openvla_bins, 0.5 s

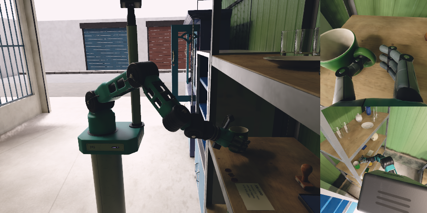R 327 148 906, 90 34 29, 20 28 -94, 22, tips 0 -19 122, 19 18 123, 0 18 123, -19 18 123. Camera 458, -2 -96 -27

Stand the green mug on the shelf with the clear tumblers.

128 128 128 128 128 128 23 128 134 128 128 122 128 128 122 128 128 123 128
